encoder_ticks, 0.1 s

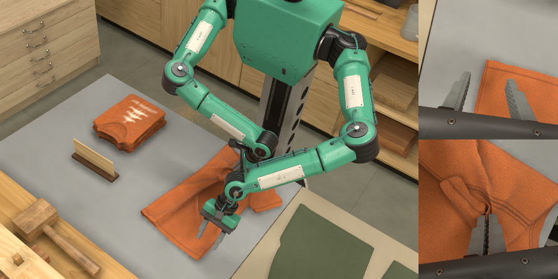R joints 76 -8 -109 85 -100 97 -31, 428 92 33, 1 -42 -91, -79 -56 25, 3. L joints 88 32 -114 80 66 -45 65, 759 196 74, 48 -7 -88, 0 -100 8, 50. Torso joints 679. Base. Camera 1434 567 1304, -60 -36 -72, -58 81 8
2912,1955,813,3017,905,3156,1701,3,3044,2412,752,2964,2797,1535,2791,50,679,0,0,2048

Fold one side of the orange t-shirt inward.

2919,1985,826,3053,902,3139,1705,0,3044,2412,752,2964,2797,1535,2791,49,680,0,0,2048
